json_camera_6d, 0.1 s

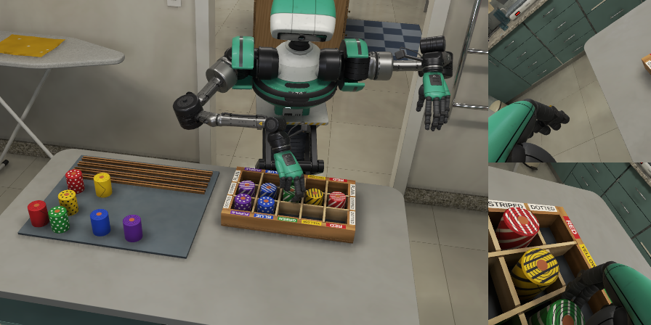R 150 94 1650, -3 84 55, 43 50 -75, 48, tips 15 12 124, 24 76 126, 6 75 125, -10 43 56, -22 42 51. L 559 -141 1621, -2 83 55, 0 -55 83, 96, tips 15 12 123, 21 -106 124, 4 -106 125, -13 -107 122, -28 -104 102. Base. Camera 1057, 2 -83 -55
{"right": {"position": [0.150, 0.094, 1.650], "rotation": [0.901, -0.215, 0.378, 0.434, 0.505, -0.746], "gripper": 0.048, "thumb": [0.015, 0.012, 0.124], "index": [0.024, 0.076, 0.126], "middle": [0.006, 0.075, 0.125], "ring": [-0.010, 0.043, 0.056], "little": [-0.022, 0.042, 0.051]}, "left": {"position": [0.559, -0.141, 1.621], "rotation": [-1.000, -0.019, -0.012, 0.001, -0.553, 0.833], "gripper": 0.096, "thumb": [0.015, 0.012, 0.123], "index": [0.021, -0.106, 0.124], "middle": [0.004, -0.106, 0.125], "ring": [-0.013, -0.107, 0.122], "little": [-0.028, -0.104, 0.102]}, "base": [0.000, 0.000, 0.000]}

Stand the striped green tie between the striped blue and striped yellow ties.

{"right": {"position": [0.151, 0.094, 1.649], "rotation": [0.901, -0.215, 0.378, 0.434, 0.505, -0.746], "gripper": 0.052, "thumb": [0.015, 0.010, 0.124], "index": [0.024, 0.079, 0.126], "middle": [0.006, 0.078, 0.125], "ring": [-0.010, 0.042, 0.056], "little": [-0.022, 0.042, 0.051]}, "left": {"position": [0.559, -0.141, 1.621], "rotation": [-1.000, -0.019, -0.012, 0.001, -0.553, 0.833], "gripper": 0.096, "thumb": [0.015, 0.012, 0.123], "index": [0.021, -0.106, 0.124], "middle": [0.004, -0.106, 0.125], "ring": [-0.013, -0.107, 0.122], "little": [-0.028, -0.104, 0.102]}, "base": [0.000, 0.000, 0.000]}
